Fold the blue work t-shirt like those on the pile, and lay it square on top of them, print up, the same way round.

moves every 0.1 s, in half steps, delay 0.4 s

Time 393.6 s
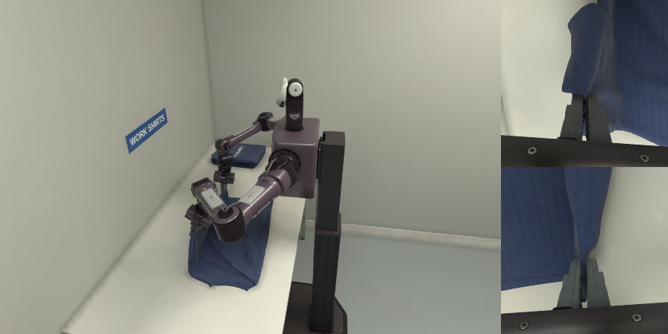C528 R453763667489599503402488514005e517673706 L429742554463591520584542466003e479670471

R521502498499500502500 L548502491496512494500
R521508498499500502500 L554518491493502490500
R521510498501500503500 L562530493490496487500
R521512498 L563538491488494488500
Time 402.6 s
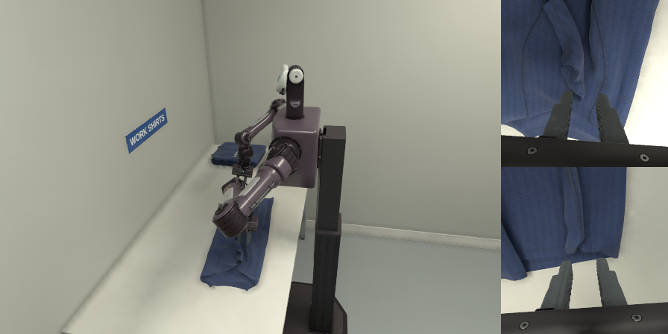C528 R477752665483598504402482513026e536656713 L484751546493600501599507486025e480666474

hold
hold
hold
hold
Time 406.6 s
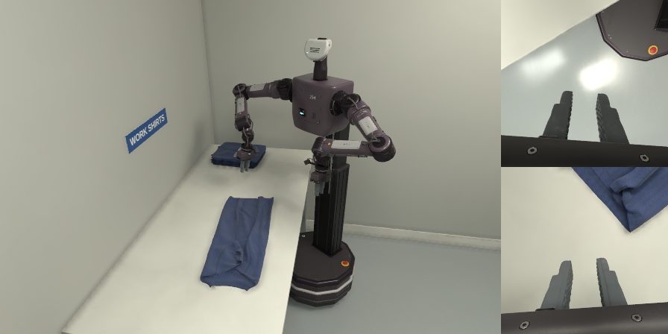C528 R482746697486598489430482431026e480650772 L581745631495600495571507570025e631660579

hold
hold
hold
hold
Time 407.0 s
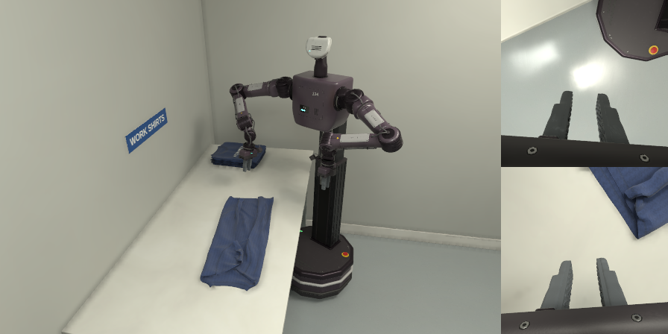C528 R485746700487598488437482425026e476650774 L590745643496600495564507576025e648660599

hold
hold
hold
hold
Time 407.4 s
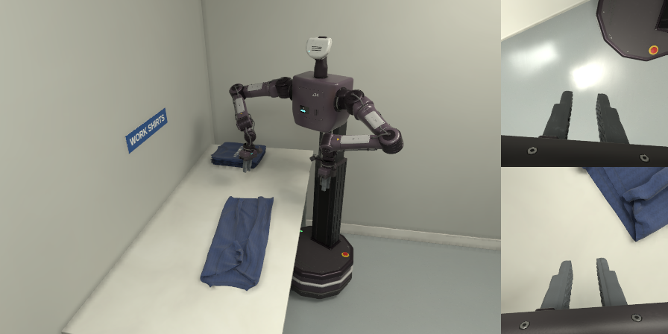C528 R485747698487598488437483425026e476650774 L589746641496600495564506576025e648660600

hold
R499500497500498500524 L492500503502498501525
R497500497503496499500 L482498507501496503500
R494500495503494499500 L474498510501496503500e467504490
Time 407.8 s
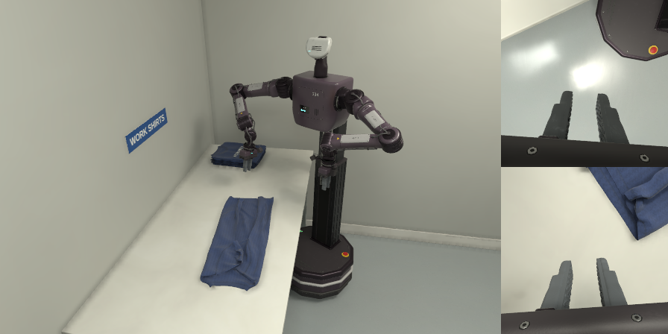C528 R485746699487598488437483425026e476650774 L590745642496600495564507576025e648660600

R492500492503494499500 L469500510503494503500e461498489
R491502490504494500500 L465502511505492504500e462498492
R491502490504492500500 L462502512505492502500e460502491
R490502487504492500500 L460502511505492504500e455498493
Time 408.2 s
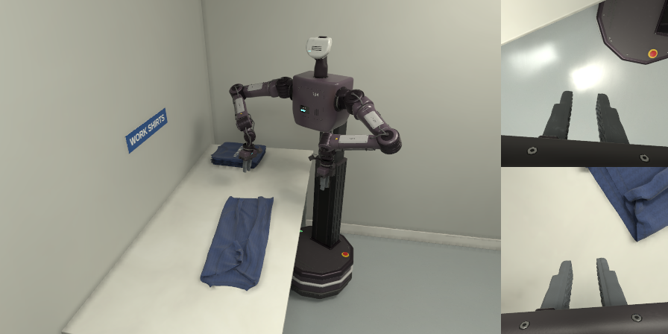C528 R485747698488599489438484423031e476650773 L587745643495600496563507577025e646661599

R490502487505492498500 L458502512505492504500e457498494
R489504486505490498500 L455502513505492504500e459508499
R487506485505490498500 L451502516505492504500
R489506484507490499500 L451504517505490504500
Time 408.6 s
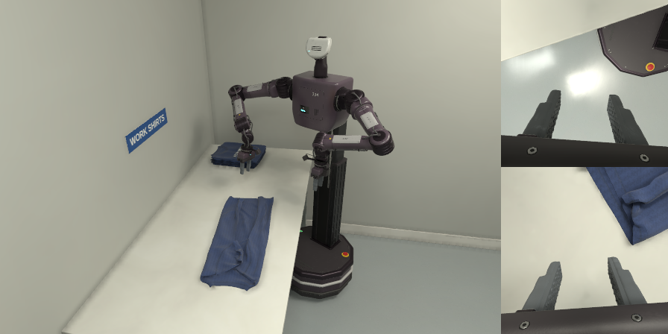C528 R482747696489599491442486419050e475651770 L578746645493600499558505581050e638661597

R488506482507490499500 L449506517506490507500
R488508482505490498500 L447506516506490507500
R488508484505488498500 L448506514506490505500
R488508482506488501500 L447506516506488505500
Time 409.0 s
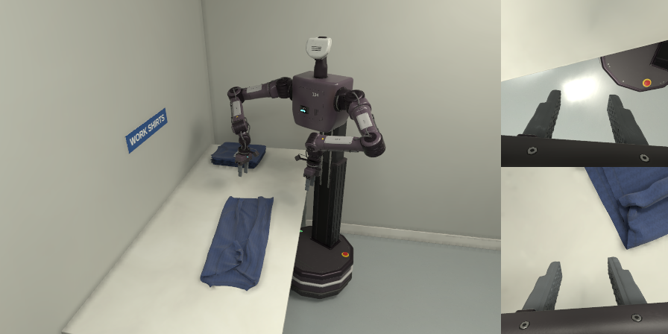C528 R479749692491599495448491415050e474652764 L568747647490599501553504585050e628662597

R488508482506490501500 L446508518506488507500
R487510479505490498500 L447508516506490507500
R487510479505488498500 L449508517506490507500
R488510477504488502500 L449510517503488503500
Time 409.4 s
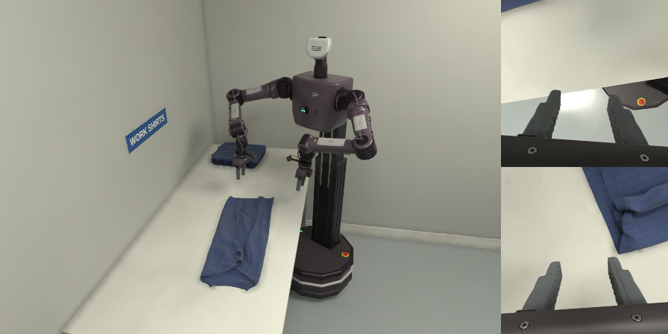C528 R476751688493600499456496410050e472653757 L556748651486599505545502589050e620666598

R488510477501488503500 L450512515501488503500
R487512479499490502500 L451512516500488504500e460510517
R489512480500490500500 L453514516500488504500e461508518
R492514479500490500500 L455518517501490503500e462514520
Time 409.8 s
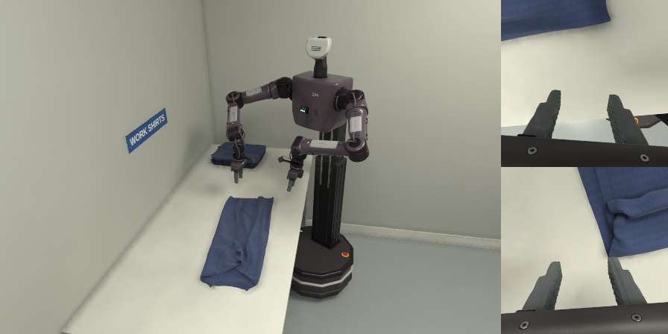C528 R473754683494600503464500407050e472655750 L544751654481598508538500593050e613669600

R492514479499490502500 L460520517501490503500e472524525
R492512479499490502500 L462518516501490503500e475524526
R491512481499490502500 L465518515501490503500
R493512482500492500500 L467518516500490504500
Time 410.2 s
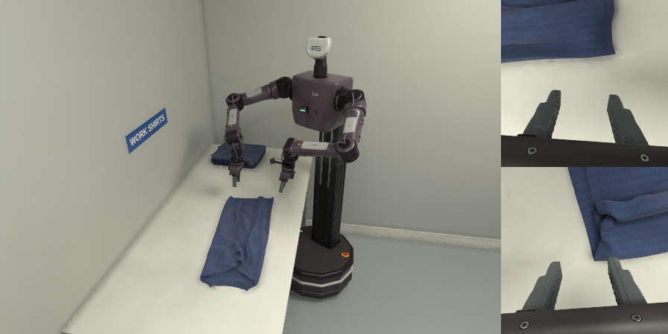C528 R470757678493600502471500404050e472656744 L532754658478597506529500596050e604672605

R494512484500492500500 L469516515500492504500
R496510485499492502500 L473516512499494502500
R498510486499494502500 L475516511499494502500
R497508488502494501500 L480512511501494503500
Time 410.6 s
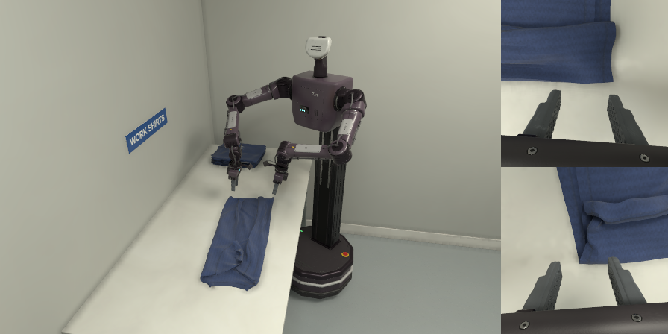C528 R468760674492600502479500402050e473657739 L523759661477597505521500598050e597677610

R498506490502496501500 L485510509501494503500
R501502494 L492504503
L499500502500500500500
L502498501
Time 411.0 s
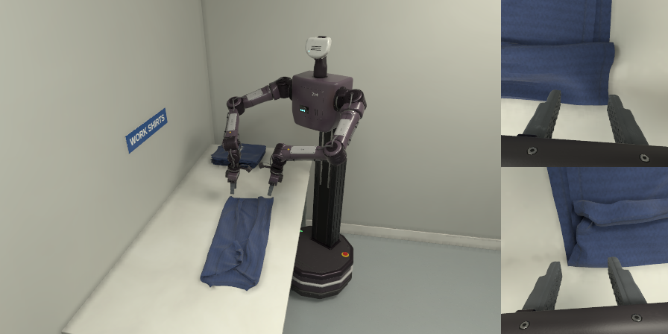C528 R466763670492600501484500401050e474658735 L517763664475597504516500599050e592679615

hold
hold
hold
L504498500
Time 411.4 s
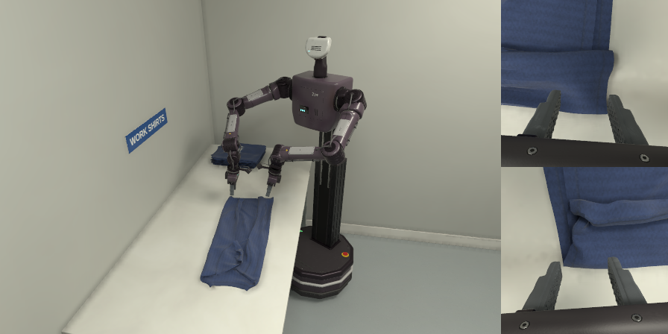C528 R465764669492600502485500401050e475659733 L515764665474597504514500599050e591680616

R504496500
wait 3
R503510499498500499504 L501510498499500497503
R502522496499500497500 L498522499500500496500
R500532496500498496500 L497532501500500496500
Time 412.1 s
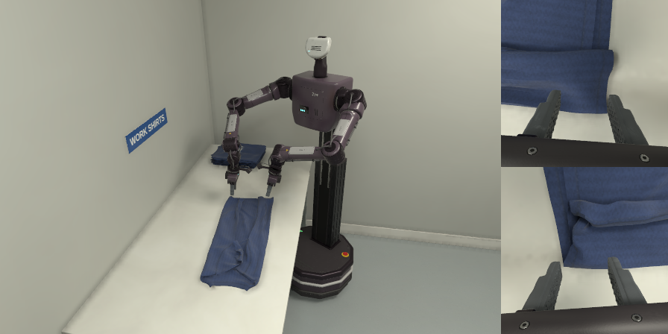C528 R466763669492600502485500401050e474659733 L515764664474597504515500599050e591680616

R500536496499500493500 L496536498498500495500
R502538496499500493500 L495536498498500495500
R500536496498500495500 L495536498499500493500
R500532496498500495500 L498532499
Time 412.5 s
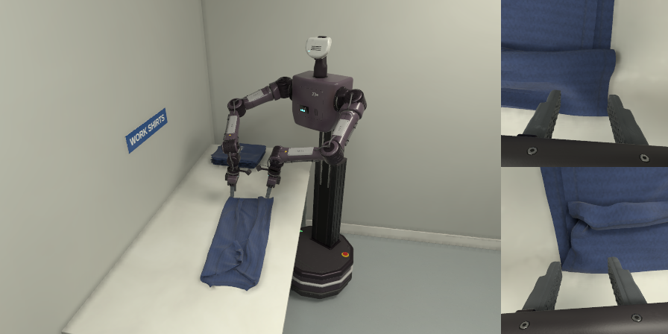C528 R465767669493600501485500401052e475660733 L514767664477597504515500599052e590681618

R502524496500500496500 L500524500499500497500
R503512497 L501514498
hold
hold
